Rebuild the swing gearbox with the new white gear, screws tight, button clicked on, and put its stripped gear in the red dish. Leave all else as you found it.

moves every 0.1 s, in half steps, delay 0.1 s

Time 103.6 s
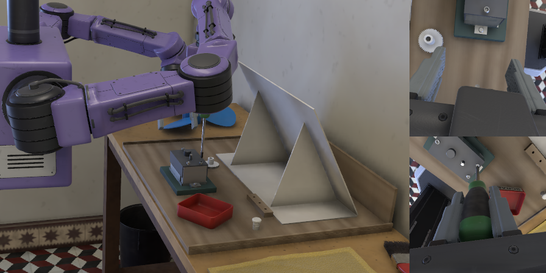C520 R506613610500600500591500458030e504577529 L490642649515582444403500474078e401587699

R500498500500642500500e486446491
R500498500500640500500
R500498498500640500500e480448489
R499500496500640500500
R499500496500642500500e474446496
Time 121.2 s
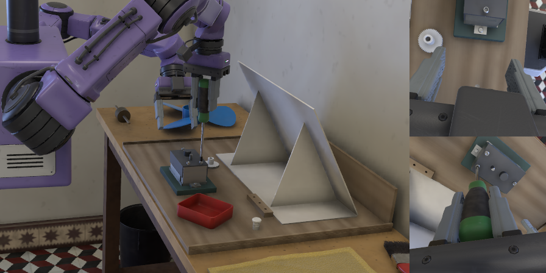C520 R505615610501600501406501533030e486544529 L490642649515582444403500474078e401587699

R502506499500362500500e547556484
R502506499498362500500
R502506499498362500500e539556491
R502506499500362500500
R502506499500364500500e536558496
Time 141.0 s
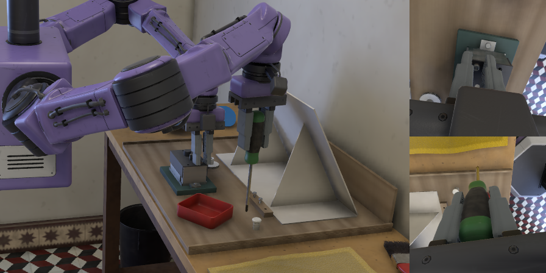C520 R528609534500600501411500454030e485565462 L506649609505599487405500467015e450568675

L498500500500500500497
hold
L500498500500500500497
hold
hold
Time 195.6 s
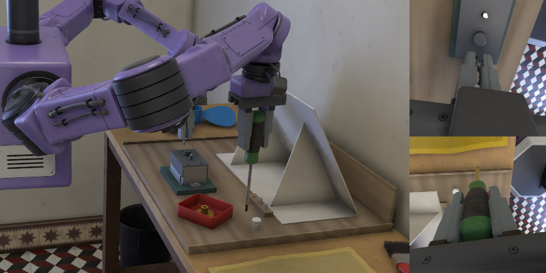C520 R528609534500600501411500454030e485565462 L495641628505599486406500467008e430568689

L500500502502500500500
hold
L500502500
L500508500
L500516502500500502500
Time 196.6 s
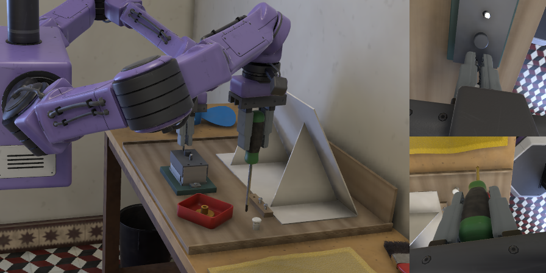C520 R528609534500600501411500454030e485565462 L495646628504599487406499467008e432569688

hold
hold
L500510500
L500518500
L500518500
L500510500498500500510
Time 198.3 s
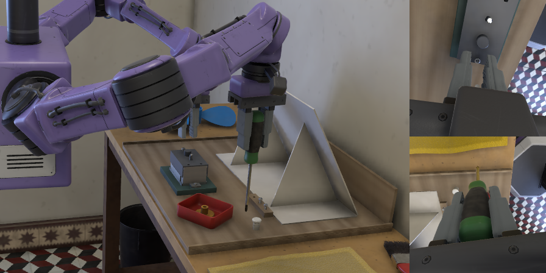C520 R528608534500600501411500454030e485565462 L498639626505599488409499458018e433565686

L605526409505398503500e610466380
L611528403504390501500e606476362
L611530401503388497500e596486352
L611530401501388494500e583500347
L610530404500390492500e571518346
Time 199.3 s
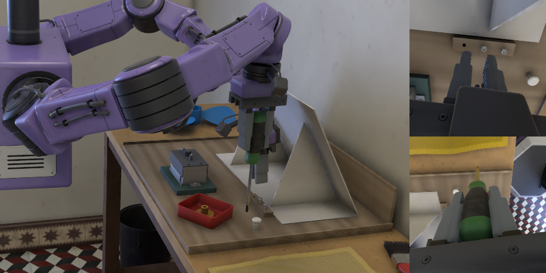C520 R528609534500600501411500454030e485565462 L540651591512599505529501404018e469565632

L504518499
hold
hold
hold
L501512502
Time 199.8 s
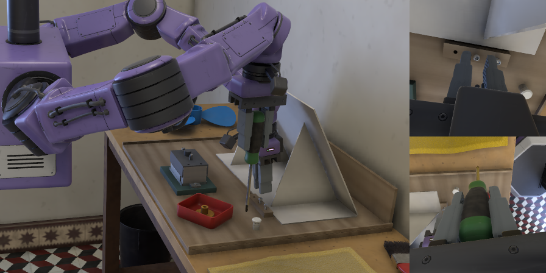C520 R528609534500600501411500454030e485565462 L542655590513599505534500406018e470567629

L503524503
L503534503
L504532501
L502522500
L502510500500500500497
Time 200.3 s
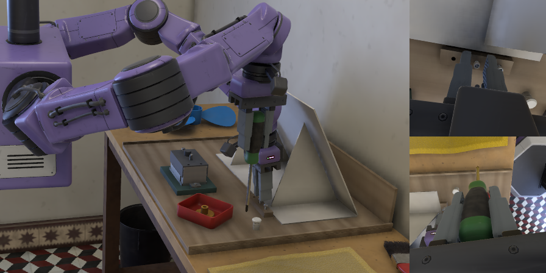C520 R528609534500600501411500454030e485565462 L542660590513599505533500406018e471570629

hold
hold
L500500500500500500497
hold
L500500500500500500497
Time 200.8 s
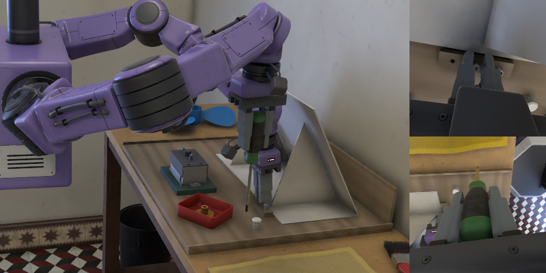C520 R528609534500600501411500454030e485565462 L543661590513599505533500406012e471571628

hold
L498500501500500500497
hold
hold
L500500500
hold
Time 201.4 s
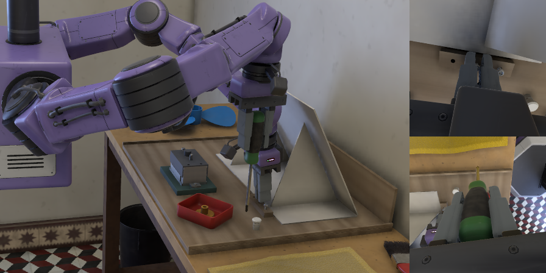C520 R528609534500600501411500454030e485565462 L542661590513599505533500406008e471571629

L500496500
L500474500
L500450500
L500426500e487466513
L498418501500502500500
L493420503500506500500
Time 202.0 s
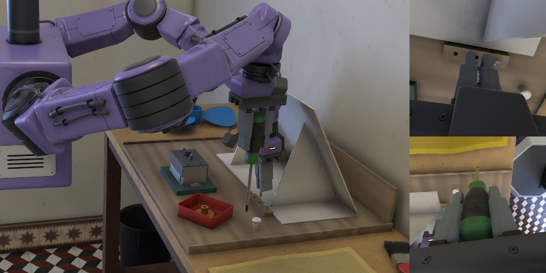C520 R528609534500600501411500454030e485565462 L542652590513599505533500406008e470567629

L486432507500516502500
L464450512499536504500
L446464522501556506500
L421480531501580506500e469472591
L406490536501596506500e465486607
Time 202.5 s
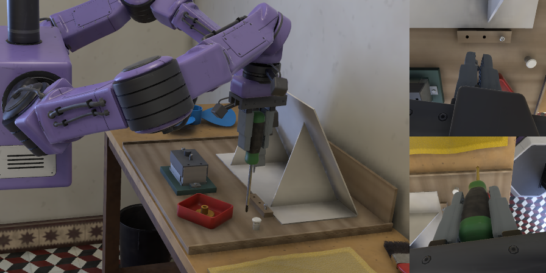C520 R528609534500600501411500454030e485565462 L536640592512599502510501401008e466558636

L396496540499608504500e458498618
L394498539499610504500e455508615
L394498541498610501500e451518614
L394498539498608501500e448526607
L401498537496602499500e446532598
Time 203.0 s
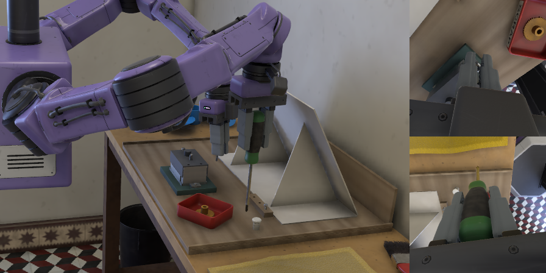C520 R528608534500600501411500454030e485565462 L514638600508599493436500423008e456557660

L412502533497592497500e450534581
L437512524497566497500e464532557
L462522514498540500500
L485520505
L496512501
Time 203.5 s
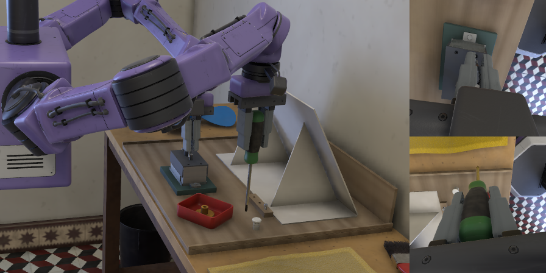C520 R528608534500600501411500454030e485565462 L499640606505599487406500467008e446564677

hold
hold
hold
L500508500500500502500
L502516500
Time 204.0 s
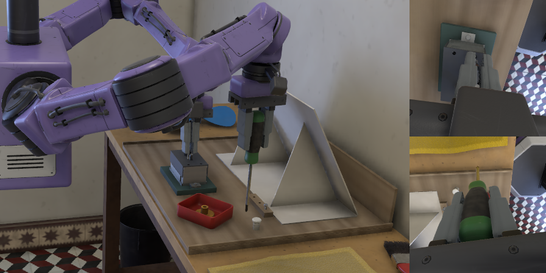C520 R528608534500600501411500454030e485565462 L498641606504599487405500468008e446565677

L502522500
L500520500
L500518500
L498518500
hold
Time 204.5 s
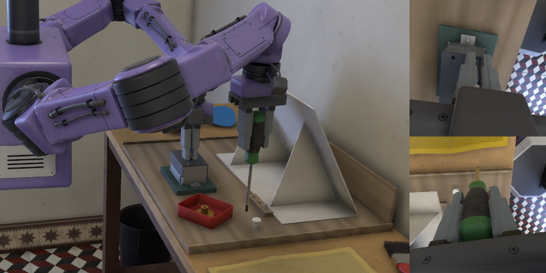C520 R528609534500600501411500454030e485565462 L499646606504599487405499468008e448566677

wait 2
L500500500
hold
L500502500
L500510500
L500516500
L500516500
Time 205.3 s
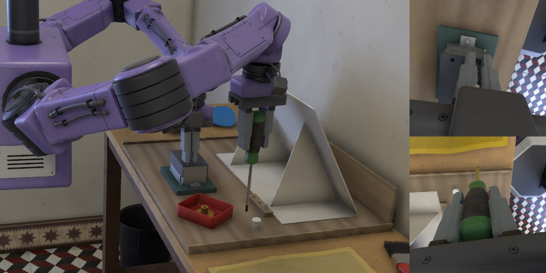C520 R528609534500600501411500454030e485565462 L499647606504599487405499468008e448567677

L500508500500500500510
hold
hold
hold
L500494500
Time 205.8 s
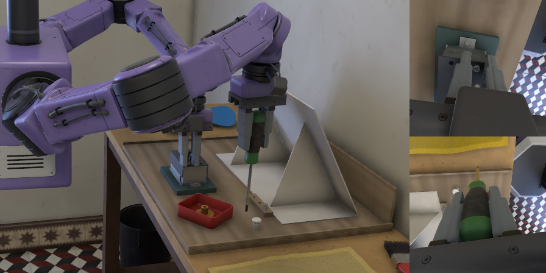C520 R528609534500600501411500454030e485565462 L499649606503599487405499468018e449568676

L500474500
L500452500e489484502
L505440497500494500500e490478498
L514446491501484502500e502476484
L540470477503458503500e524472458
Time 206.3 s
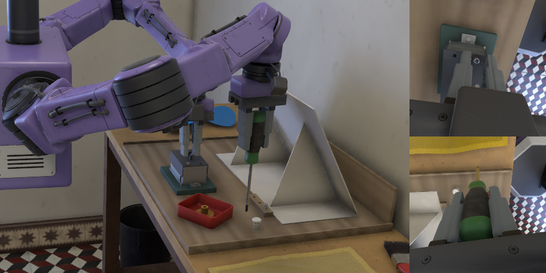C520 R528608534500600501411500454030e485565462 L499642606504599487406499466018e447565677

L568498462505432503500
L592518449505410503500
L603526444506398501500e565482386
L606528440504392499500e563492377
L608530441503390497500e558504372
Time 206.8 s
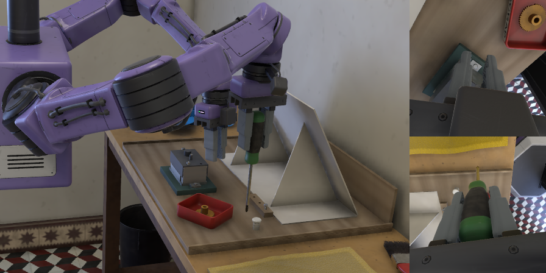C520 R528609534500600501411500454030e485565462 L518643596507600495446499416018e460559656

L608530441501388494500e551514368
L608528443502390492500e545532369
L597528446500402492500e536542379
L582530455500418492500e526550395
L554538469498444491500e519544428
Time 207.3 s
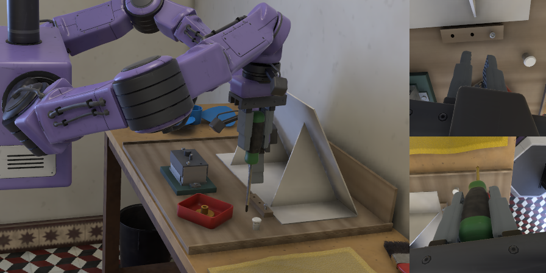C520 R528609534500600501411500454030e485565462 L540649584511599503520501402018e470566628

L530542484499468494500e511538460
L511532496
hold
hold
hold
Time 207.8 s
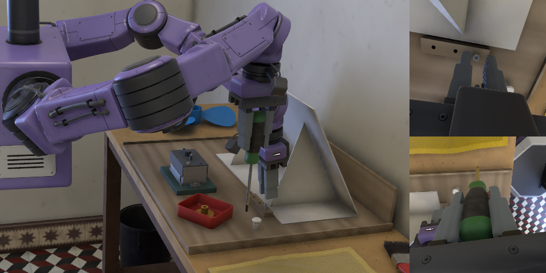C520 R528609534500600501411500454030e485565462 L544655582513599505533500406018e471571623

hold
L501514502
L503526503
L503536503
L504534501
L502524500
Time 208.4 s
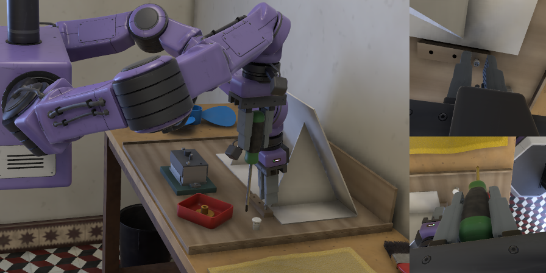C520 R528609534500600501411500454030e485565462 L545659582513599505533500406018e472573623

L500512500500500500497
hold
L500498500500500500497
hold
L500500500500500500497
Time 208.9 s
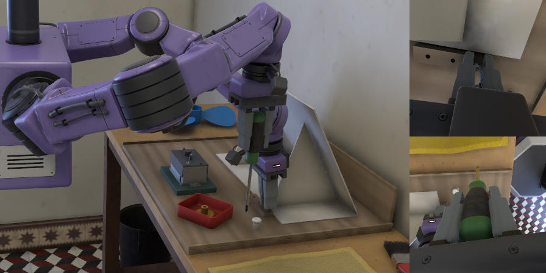C520 R528609534500600501411500454030e485565462 L545661582513599505533500406012e472575622

hold
L500500500500500500497
hold
L500496500
L500476502
L500450502
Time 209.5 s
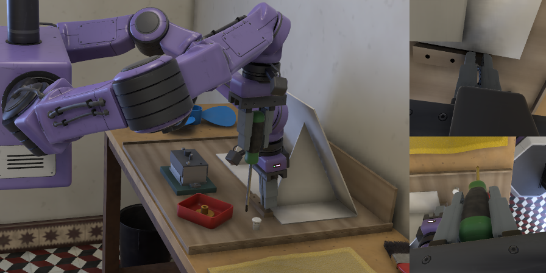C520 R528609534500600501411500454030e485565462 L545661582513599505533500406008e473575622

L500426502
L498418500500502500500e489462512
L493422503500506500500
L486432509500516502500
L470450522499534504500
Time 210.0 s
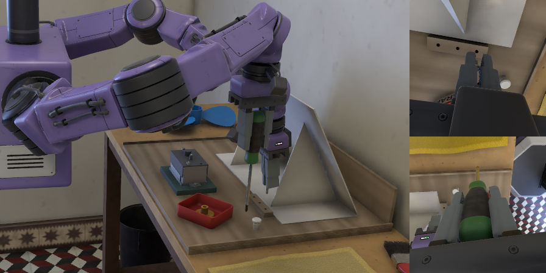C520 R528608534500600501411500454030e485565462 L545647582513599505532500405008e470568624

L453464536501556506500
L431478548501580506500e475466601
L417488559501596506500e468476620
L409496563499606504500e461490631
L409498565499610504500e456502627
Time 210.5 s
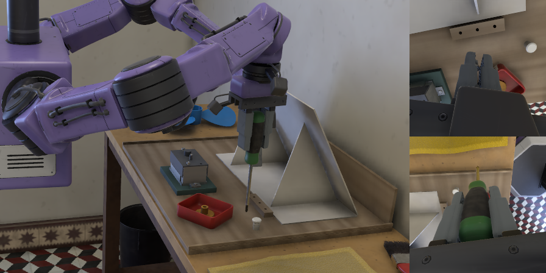C520 R528609534500600501411500454030e485565462 L534639590511599500489501401008e465559640

L407498565498610501500e452518626
L407498565498610500500e447526621
L414500560496602499500e444532610
L424502554497592497500e448534591
L446512539498564500500
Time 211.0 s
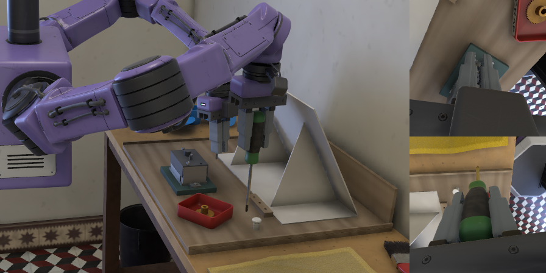C520 R528609534500600501411500454030e485565462 L512638605507599489416500446008e451564671

L466522523498538500500
L486522509500516500500
hold
hold
hold
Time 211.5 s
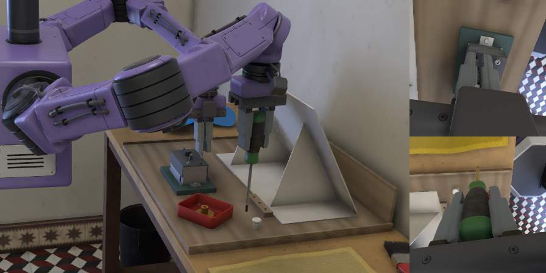C520 R528609534500600501411500454030e485565462 L506641608505599487405501468008e449567676

L500508500500500502500
L500516500
L500522500
L500520500
L500518500
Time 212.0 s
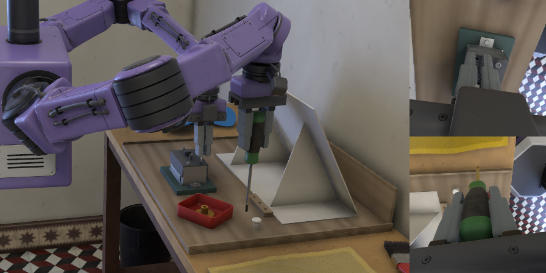C520 R528609534500600501411500454030e485565462 L506644608504599487405500468008e449568676

L498516500
L500512500
hold
hold
hold
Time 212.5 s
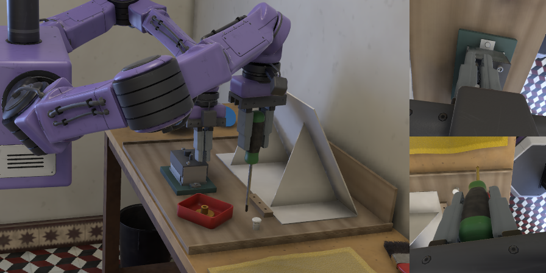C520 R528609534500600501411500454030e485565462 L506647608504599487405500468008e450569676

L498508501
L498516501
L498518500
L500510500500500500510
hold
hold
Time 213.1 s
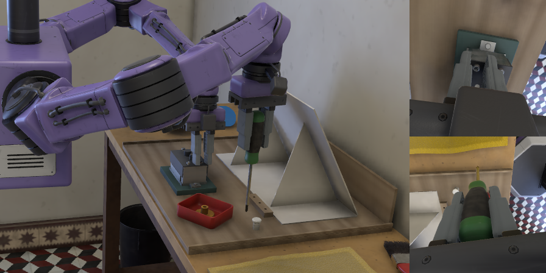C520 R528609534500600501411500454030e485565462 L506649608504599487405500468018e451570676

hold
R497500503500498500500 L500496500
R491498521500486500500 L500476502e495498503
R483498545500468500500 L499456506498500500500
R469498579500442500500 L491452522492502498500
R459500605500424500500 L483464545484502496540
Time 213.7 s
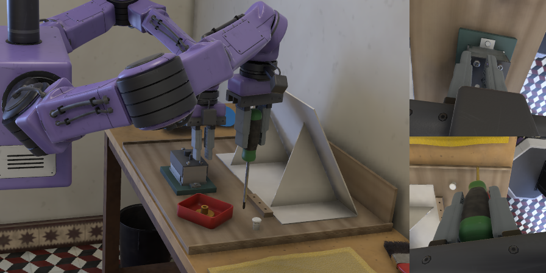C520 R526609538500600501417500445030e486564464 L506645609504599486405500468018e450569676

R450498626500408498500e549488579 L470484577477504495540
R448498636500402498500e553494592 L462496604469504493540
R447498640500398500500e552500602 L456502619463506489524
R447500640500396500500e548504614 L455502623461506489500
R445498639502396500500e544510621 L456502619461506489500
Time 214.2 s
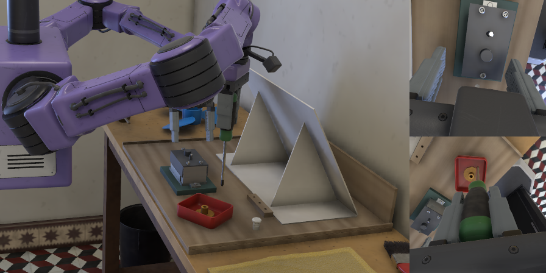C520 R515608566500600500472500404030e496562481 L499642628510594466404499471078e429576692

R446498637502396500500e537516626 L458502611465506490500
R446498637502398500500e527522630 L464502592471504491500
R448500636502400500500e516526633 L474500568479504493500
R453500625502408500500e506528623 L485500538
R462502604502422500500e500528607
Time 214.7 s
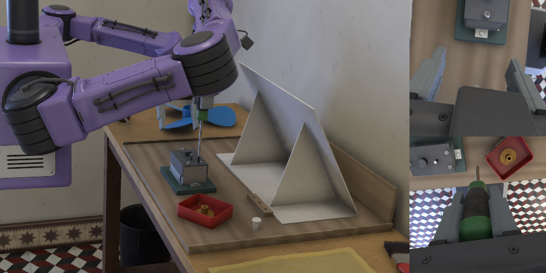C520 R503608595499600499548500412030e503565510 L491642648515582445403500474078e403589699

R474512570502446499500
R485522538502470499500
R495520513502488499500
hold
hold
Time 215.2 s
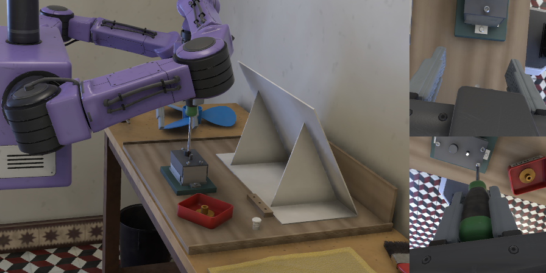C520 R498611608500600500573501432030e503570525 L490642649515582445403500475078e401589699

R502498500500500500500
hold
hold
R500508498498500500500
R500514498498500501500
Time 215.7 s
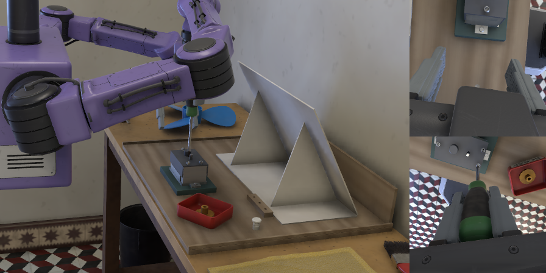C520 R498611608500600500573501432030e503570525 L490642649515582445403500475078e401589699

R500514498
R500508500
R500510500
R500516500500506500500
R500514498500546498500e499492496
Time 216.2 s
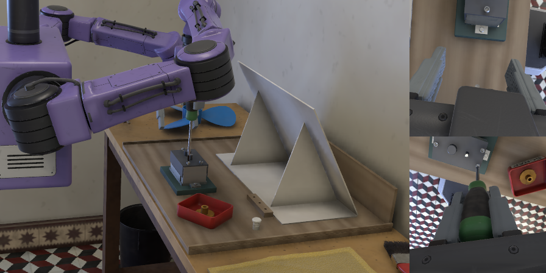C520 R498615608499600499573500431030e503572525 L490642649515582445403500475078e401589699

R500508498500592498500e492468492
R500504498500626498500e484450490
R500504498500638500500
R502506499498640500500e474440496
R500506498498642500500
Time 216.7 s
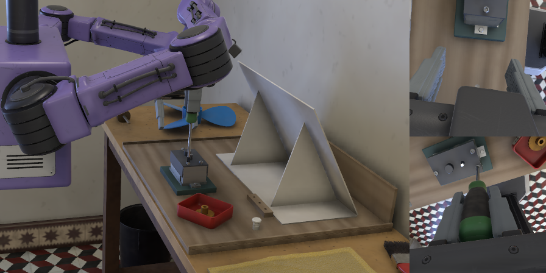C520 R498615607499600501508501400030e501565523 L490642649515582445403500475078e401589699

R500506500498642500500e469442503
R500506498498642500500
R500506498498640500500e461446509
R500506498498640500500
R500506500498642500500
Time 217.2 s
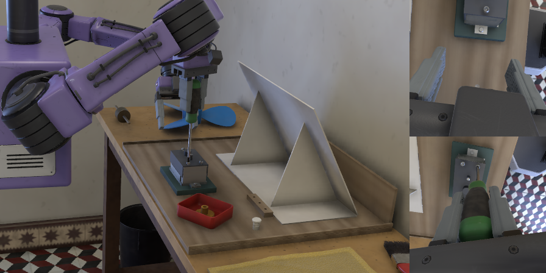C520 R498615607500600501417501444030e494552523 L490642649515582445403500475078e401589699

R500506500498642501500e448448519
R498506500498642501500
R498506500498640500500e448458523
R498506500498640500500
R498506500498640500500
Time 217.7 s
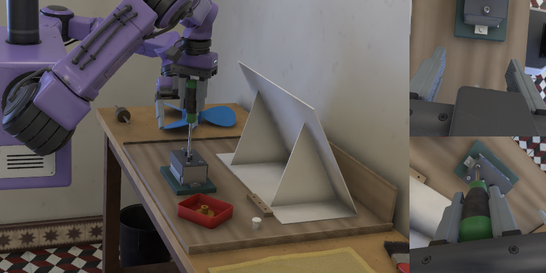C520 R498615607501600501410500544030e483540527 L490642649515582445403500475078e401589699

R498506500500642502500
R498506500500642502500e438472535
R500506500500642502500
R500504500498642500500e465490525
R500504500498642500500e482496514
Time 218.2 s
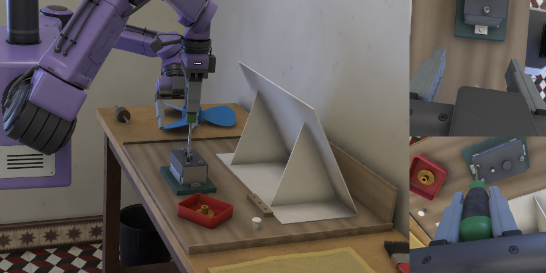C520 R498615607500600500495500600030e469533533 L490642649515582445403500475078e401589699

R500504500498640500500e499502506
R500504500500640500500e494500507
R500502498500632500500
R500490500500586500500
R500478500500526500500
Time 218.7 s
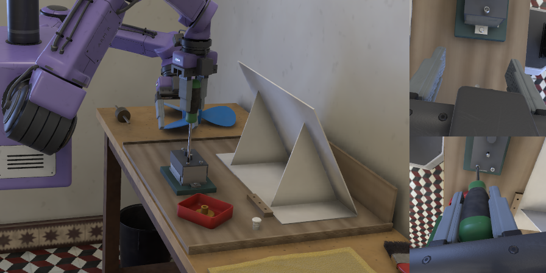C520 R498615608500600500583500556030e466533536 L490642649515582445403500475078e401589699

R498476500500452500500e521502482
R499484498500400500500e546510470
R499496498500370500500e562520465
R500500498500360500500
R500500500500360502500
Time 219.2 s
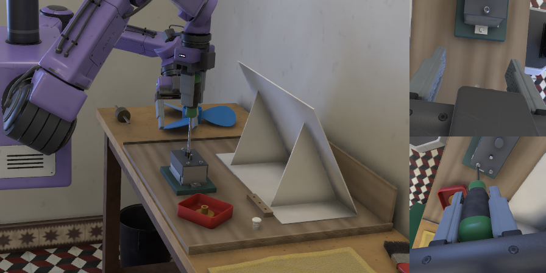C520 R498612607500600499546500589030e470533532 L490642649515582445403500475078e401589699

R498498500500360502500
R498498500500360500500
R500500498500360500500
R500500498500360500500e556544478
R500500498500360502500
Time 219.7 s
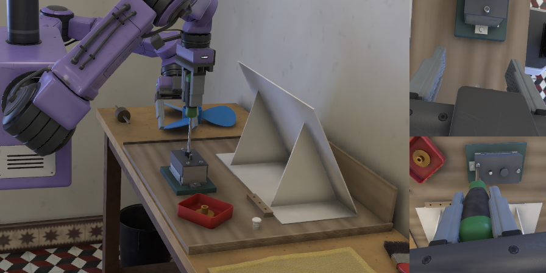C520 R498612607501600500445501583030e482540527 L490642649515582445403500475078e401589699

R500500498500358502500
R500500498500358500500e548554487
R500500500500358500500 L500500500
R500500500500360500500e545562492
R502500500500360500500
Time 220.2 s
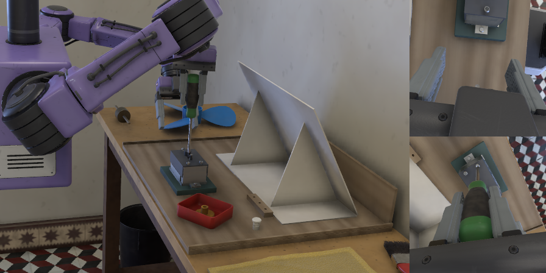C520 R498612607500600500400500491030e493551524 L490642649515582445403500475078e401589699

R502500500500360500500e535562498
R500500500500360500500
R500500500500360500500e528564504
R500500500500360500500
R500500500500358502500e522566511
